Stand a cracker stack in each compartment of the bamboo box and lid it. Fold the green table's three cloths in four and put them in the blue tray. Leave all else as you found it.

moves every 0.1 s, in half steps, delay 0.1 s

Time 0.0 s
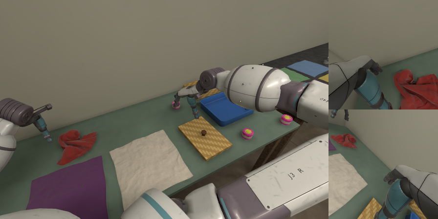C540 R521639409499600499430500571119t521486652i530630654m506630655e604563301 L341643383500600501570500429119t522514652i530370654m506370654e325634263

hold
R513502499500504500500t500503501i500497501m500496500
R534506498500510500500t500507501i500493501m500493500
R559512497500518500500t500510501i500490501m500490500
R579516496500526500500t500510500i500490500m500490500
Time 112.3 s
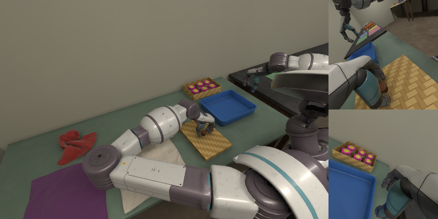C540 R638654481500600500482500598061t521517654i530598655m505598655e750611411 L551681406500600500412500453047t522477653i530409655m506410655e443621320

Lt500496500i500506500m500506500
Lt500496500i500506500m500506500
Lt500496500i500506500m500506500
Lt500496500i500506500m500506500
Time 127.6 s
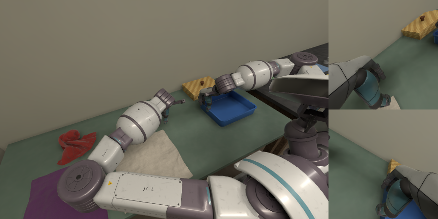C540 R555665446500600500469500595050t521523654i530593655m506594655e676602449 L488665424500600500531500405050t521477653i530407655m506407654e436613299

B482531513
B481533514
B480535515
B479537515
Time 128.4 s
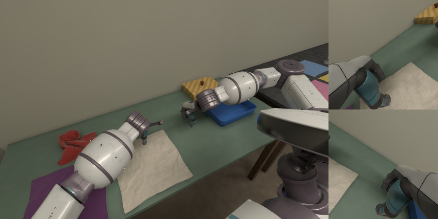C540 R524665413500600500461500592050t521523654i530593655m506594655e644602426 L460665385500600500539500408050t521477653i530407655m506407654e418613256

B481534514
B482531513
B484528512
B486525511
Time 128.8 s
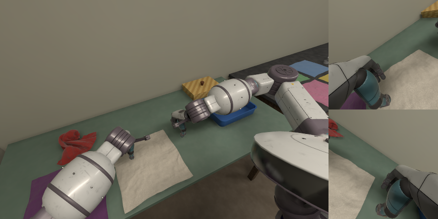C540 R510665395500600500457500590050t521523654i530593655m506594655e629602414 L446665365500600500543500410050t521477653i530407655m506407654e411613234

B489520509
B492516507
B494511504
B497506502
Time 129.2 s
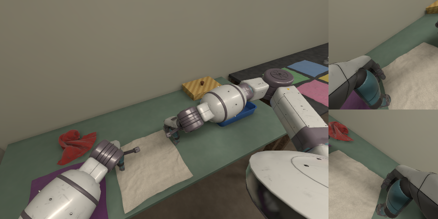C540 R501665383500600500455500589050t521523654i530593655m506594655e620602406 L438665351500600501545501411050t521477653i530407655m506407654e406613220

hold
hold
hold
hold
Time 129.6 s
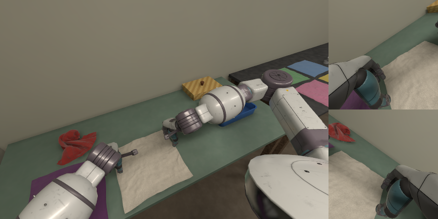C540 R500665382500600500454500589050t521523654i530593655m506594655e619602404 L437665350500600500546500411050t521477653i530407655m506407654e406613218

hold
R501510498 L500510500
R500524500 L502522501
R500536500502500501500 L503534502
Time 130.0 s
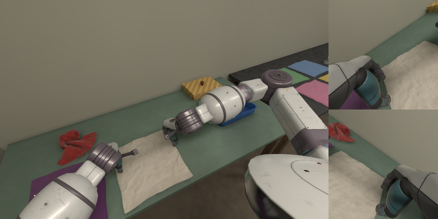C540 R500665382500600500454500589050t521523654i530593655m506594655e619603404 L437665350500600500546500411050t521477653i530407655m506407654e406613218

R500538500 L502538501502500501500
R501540498 L502540501
R501540498e499516502 L502538501
R501542498502500501500e499514502 L502540501
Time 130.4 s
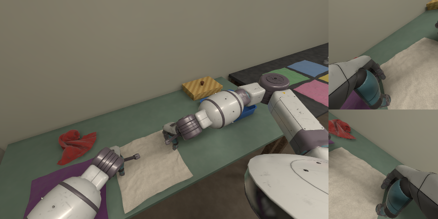C540 R500673382500600501454499589050t521523654i530593655m506594655e618607405 L438673350499600501546501411050t521477653i530407655m506407654e406617218

R501542498 L502538501502500501500
R501542498 L502540501
R500536500502500501500 L503536502502500501500
R500532500 L502532501
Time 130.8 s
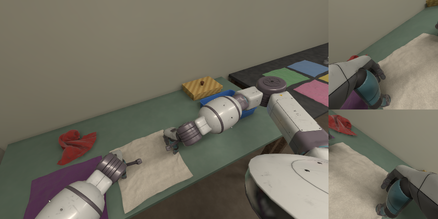C540 R500682381499600501454499589050t521523654i530593655m506594655e617611405 L438681350499600502546502411050t521477653i530407655m506407654e406620218

R501526498 L502524501e498502499
R501518498 L500518500
R501514498e496502500 L502512501
hold
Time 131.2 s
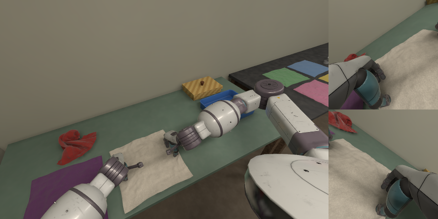C540 R500688381499600502454498589050t521523654i530593655m506594655e617615405 L438687351499600502546502411050t521477653i530407655m506407654e406621219

hold
hold
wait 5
R500502500 L502502501
R500504500
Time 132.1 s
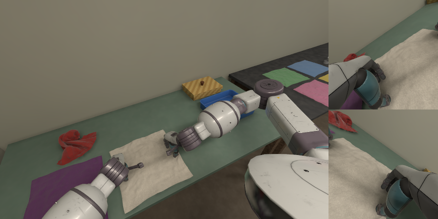C540 R500688381499600502454498589050t521523654i530593655m506594655e617615405 L438687351499600502546502411050t521477653i530407655m506407654e406622219

R500504500 L500504500
R500506500
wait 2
Rt500504500i500496500m500496500 Lt500497500i500504500m500503500
R500504500t500505500i500494500m500495500 Lt500495500i500505500m500505500
Rt500505500i500494500m500495500 Li500505500
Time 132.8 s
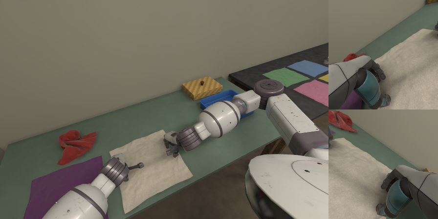C540 R500689381499600502454498589049t521523653i530592655m506593655e617615405 L439688351499600502546502411049t522477653i530408655m506408654e406622219

R499504502t500505500i500494500m500495500 L499502502502500501500t500495500i500505500m500504500
Rt500506500i500494500m500495500 Lt500496500i500505500m500504500
Ri500494500m500495500 Lt500496500i500505500m500504500
Rt500507500i500494500m500495500 Lt500496500i500505500m500504500
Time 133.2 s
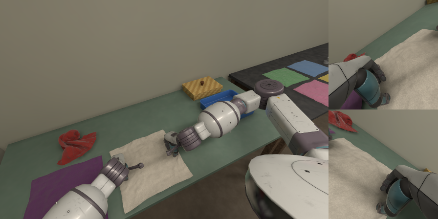C540 R500688381499600502454498589037t521527654i530584655m506586655e617615405 L439688351499600502546503411038t522473653i530415655m506413654e406622219

Rt500507500i500494500m500495500 Lt500495500i500505500m500504500
Rt500507500i500494500m500494500 Lt500495500i500505500m500504500
Rt500508499i500493500m500494500 Lt500494500i500505500m500504500
Rt500508499i500493500m500494500 Lt500494500i500506500m500504500
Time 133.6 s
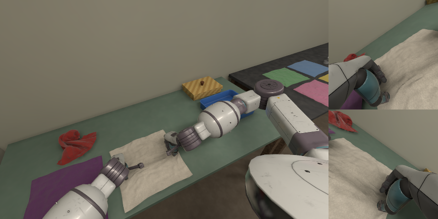C540 R500688381499600502454498589025t521533654i530576655m506579655e617615405 L439688351499600502546503411029t522469653i530421655m506419654e406622219

Rt500507499i500493499m500494499 Lt500494500i500506500m500504500
Rt500506500i500493500m500494500 Lt500494500i500506500m500504501
Rt500505500i500494500m500495500 Lt500493499i500506499m500505500
Rt500506500i500494500m500495500 Lt500493500i500506500m500505500
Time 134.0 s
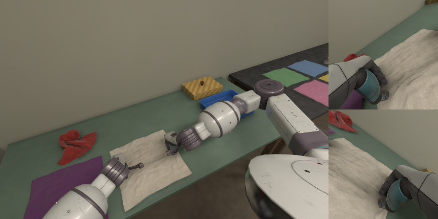C540 R500689381499600502454498589009t521540654i530568655m506571654e617615405 L439687351499600502546503411018t522464654i530429655m506424655e406622219

Rt500507500i500494499m500495500 Lt500494500i500505500m500506500
Rt500507499m500495500 Lt500494500i500505500m500505500
Rt500508499m500495500 Lt500493499i500506499m500506500
Rt500508500m500495500 Lt500493499m500506499
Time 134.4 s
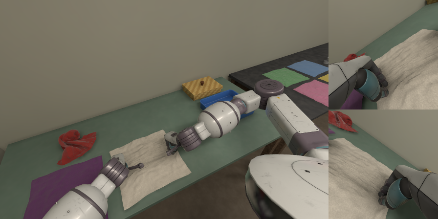C540 R500688381499600502454498589000t521545654i530561655m506565655e617615405 L439687351499600502546503411004t522458654i530435655m506430655e406622219

Rt501507500 Lt500494500m500506500
Rt501509499 Lt500494500m500505500
Rt501511496i500495498m500498498 Lt500493499
Rt502519493i499489496m501495497 Lt500491499m500502500
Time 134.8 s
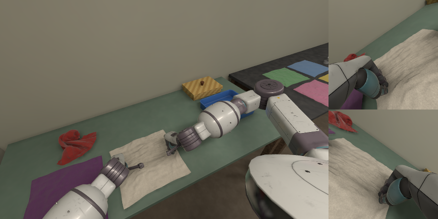C540 R500688381499600502454498589000t521548655i530562655m506561655e617615405 L439687351499600502546503411000t521453654i530438655m506438655e406622219

Rt503526489i499484493m501493496 Lt500491497i499505498m500502499
Rt504528489i498484493m501493497 Lt501483494i499511496m500505497
Lt503475490i498517493m501507496
Lt503474489i498518492m501507496
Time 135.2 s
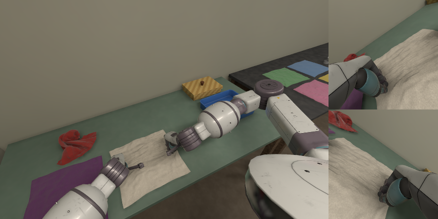C540 R500689381499600502454498589000t520551654i530562655m506559654e617615405 L439688351499600502546503411000t521450654i530437655m506440654e406622219

Lt503475490
hold
Lt505475490
Ri503482493
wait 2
Rt505527490
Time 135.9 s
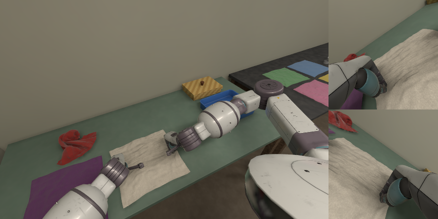C540 R500689381499600502454498589000t519551654i526562654m506559654e617615405 L439688351499600502546503411000t519449653i526437655m506441653e406622219

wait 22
R500496500 L500496500
R500490500 L500490500
R500480500 L500480500i503518493
R502476501 L500474500
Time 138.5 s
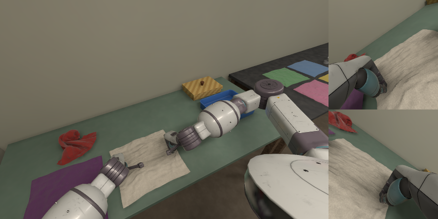C540 R500687381499600502454498589000t519550654i526562654m506559654e617615405 L439686351499600502546503411000t519449653i526437655m506441653e406622219

R502472501 L500470500
R500472500t502501499i504502500m499506500e503480499 L500472500t501500500i502498500m500495501
R498472499t502500499i505503500m499506501e498478499 L500474500t501501500m500494501
R498476499t502500499i504503500 L500476500i501498500
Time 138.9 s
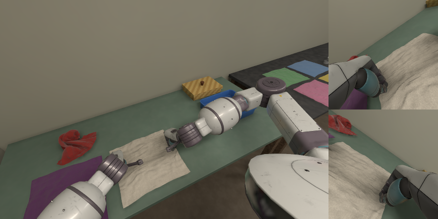C540 R500681381499600502454498589000t519550654i528563655m506561654e618612405 L439680351498600503546503411000t520449653i530435655m506439654e406620219

R500482500i501504500 L500482500t501499499i500501499m500498500
R502486501t501503499i500504500 L499486502t501497499i500502499m500501500
R500494500t501504499i500503500m500500499 L500494500t502488496i500508497m500504499
R500498500i501503500 L500498500t501494498i500504498m500502499
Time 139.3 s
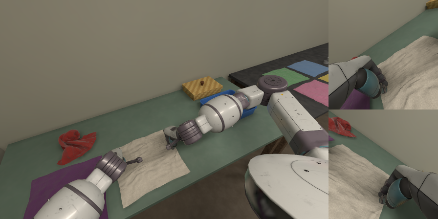C540 R500678381499600502454498589000t519548653i530562655m505565655e618609405 L439677351498600503546503411000t520449653i530435655m506436654e406619219

Ri501503500m500499500 Lt501497499i500502499m500501500
Ri500503500 Lt501498499
Ri500503500
Ri500504500
Rt501503499i501504500
Ri501504500 Li500502500m500500499
Rt501490502i501516504m500513503 Lt500510502i500489503m500490502
Rt501465503i503542505m500537504 Lt500537504i501469504m499465504
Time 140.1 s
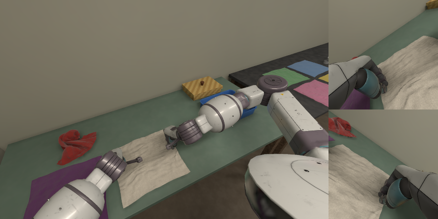C540 R500678381499600502454498589000t519548653i530561654m505564655e618609405 L439677351498600503546503411000t520449652i531435655m506437654e406618219

Rt501447500i500558500m501549501 Lt501553502i500449501m500444501
Rt501455497i499542497m501544496 Lt501547498i499460499m501457499
Ri498522496m501525496 Li499472496m501478497
Ri499513497m500511498 Li499488497m500490497
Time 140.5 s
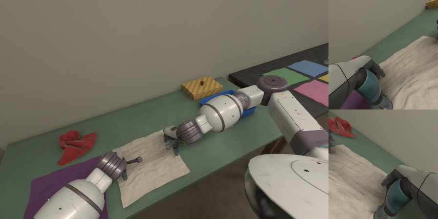C540 R500678381499600502454498589092t521500655i531612658m506613657e618609405 L439677351498600502546503411091t521498656i531387658m505385657e406618219

Li499495498
Rt500499500i500506498
Rt500500501 Lm500499500
hold
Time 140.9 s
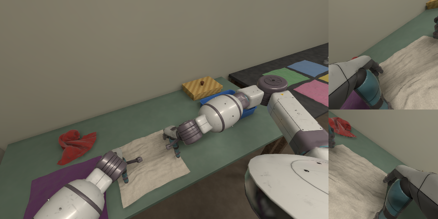C540 R500678381499600502454498589113t521491653i530624655m506624655e618609405 L439677351498600502546503411112t521508653i530376655m506376654e406618219

hold
hold
R499508502 L499508502
R498518503 L497518505498500499500
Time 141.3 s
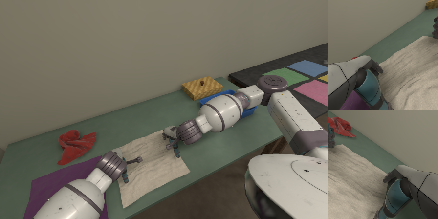C540 R500678381499600502454498589112t521491653i530624655m506624655e618609405 L439677351498600503546503411112t521508653i530376655m506375654e406618219

R496526507 L496524507
R495526508 L497526508e501502510
R496528507498500499500 L498528506
R497526505 L498528506498500499500
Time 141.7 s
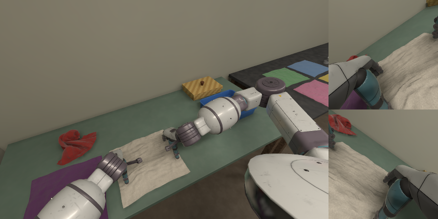C540 R499683382499600502454498589112t521491653i530624655m506624655e617612405 L438682352499600502546502411112t521508653i530376655m506375654e406620220

R497524505 L497526505
R495520504e493504500 L496520507
R498516503 L498514503
R498510503498500499500 L499510502
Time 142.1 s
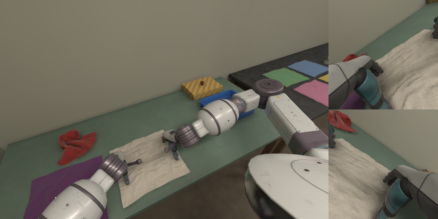C540 R499688383500600501454499589112t521491653i530624655m506624655e616614405 L437687354500600501546501411112t521508653i530376655m506375654e406622222

hold
hold
hold
Rt500502500i500497500m500497500 Lt500496500i500503500m500504500
Rt500506500i500494500m500494500 Lt500493500i500507500m500507500
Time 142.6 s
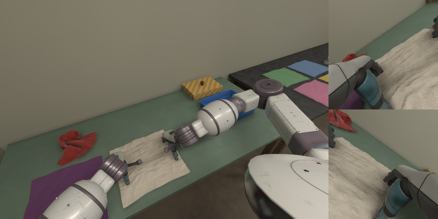C540 R498689384500600500454500589112t521491653i530624655m506624655e616614405 L437688354500600501546501411112t521508653i530376655m506376654e406622222

Rt500509500i500491500m500491500 Lt500490500i500509500m500510500
Rt500510500i500490500m500490500 Lm500501500
Rt500503500i500497500m500496500 Lt500493501i500504501m500503501
Rt500503500i500497500m500496500 Lt500499500i500501500m500502500
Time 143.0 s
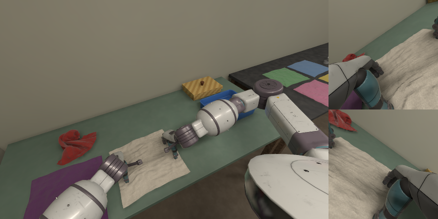C540 R498689384500600500454500589090t521502654i530613655m506613655e616614405 L437688354500600501546501411093t522498653i529386655m506383654e406622222

Rt500501500i499500500m500499500 Lt500498500i500503500m500505500
Rt500509500i500495500m500497499 Lm500505500
Rt500501500i500499500m500499500 Lt500495500m500502500
Rt500501500m500498500 Lt500485500i500508500m500505500
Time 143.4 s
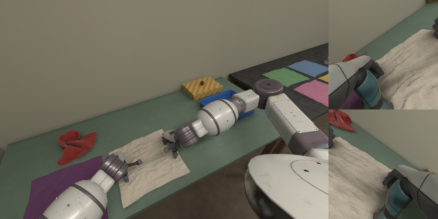C540 R498689384500600500454500589083t521507654i530610655m506610654e616615405 L437688354500600501546501411086t522495654i529389655m506388655e406622222

Rm500501500 Lt500501500i500499500m500501500
Rt500499500m500501500 Li500498500m500501500
Rm500501500
hold
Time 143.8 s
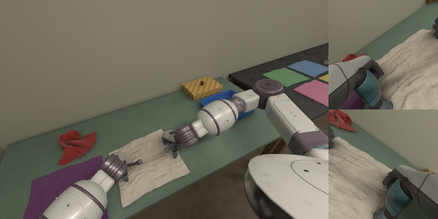C540 R498689384500600500454500589085t521506654i530611655m506611654e616615405 L437688354500600501546501411083t521493654i529389655m506390654e406622222

hold
Rt500501500i500499500m500497500 Lt500498500i500502500m500503500
Rt500505500i500495500m500493500 Lt500494500i500505500m500507500
Rt500508500i500492500m500490500 Lt500491500i500508500m500510500
Rt500510500i500490500m500495500 Lt500490500i500510500m500505500
Rt500508500i500497500m500495500 Lt500497500i500504500m500505500
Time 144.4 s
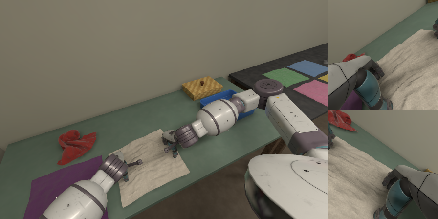C540 R498689384500600500454500589075t521510654i530606655m506604655e616614405 L437688354500600501546501411074t522490654i529394655m506396654e406622222

Rt500502500i500496500m500496500 Lt500498500i500504500m500504500
Rt500502500i500497500 Lt500498500
Rt500500499i500498500m500499500 Lt500497500
Rt500508499i500494499m500497499 Lt500491499i500506499m500504499
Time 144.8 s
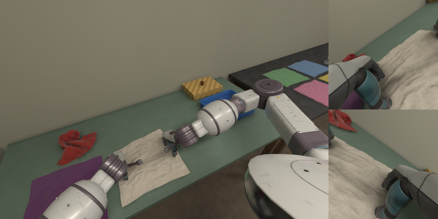C540 R498689384500600500454500589063t521516654i530600655m506599655e616614405 L437688354500600501546501411063t522485654i529401655m506401655e406622222

Rt500501500i500499500m499500500 Lt501482498i500512499m500507499
Lt501483498i500512499m500508499
Ri500502500m500501500 Lt499507500i501495500m500497500
Lt499513501m500494501
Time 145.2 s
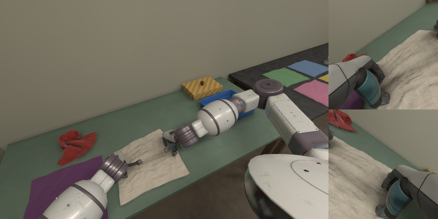C540 R498689384500600500454500589058t521519653i530597655m505598654e616615405 L437688354500600501546501411039t522469652i529411654m506408654e406622222

hold
hold
Lm500499500
Lm500499500
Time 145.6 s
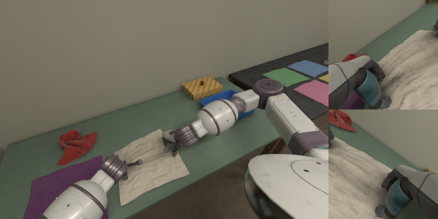C540 R498689384500600500454500589060t521518654i530598655m506598654e616614405 L437688354500600501546501411059t521482653i530402654m506402654e406622222

R500502500497500498500 L500502500m500499500
R499504502494500498500
R499502502494500498500
R500502500
hold
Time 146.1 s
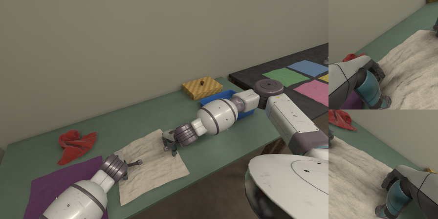C540 R498689384501600497454503589060t521518654i530598655m506598654e616615405 L437688354500600501546501411059t521482653i530402654m506402654e406622222

Rm500500501
Rt500503500i500498500m500498501 Lt500498500i500502500m500502500
Rt500507499i500494500m500495500 Lt500494500i500506500m500506500
Rt500510500i500491500m500492500 Lt500491500i500509500m500509500
Rt500509500i500490500m500490500 Lt500490500i500510500m500510500
Rt500503500i500497500m500499500 Lt501492499i500504499m500502499
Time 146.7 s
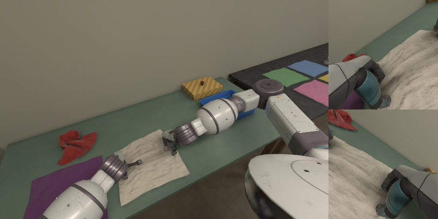C540 R498689384501600497454503589048t521524653i530593655m506593654e616615405 L437688354500600501546501411049t521478653i530408654m506407654e406622222

Rt501513497i500491498m500496499 Lt501482496i499510498m500505498
Rt502523494i500485496m500492498 Lt502473493i499516496m500508498
Rt502521495 Lt502478494
Rt501512497i500492499m500494499 Lt499513504i500493503m500498502
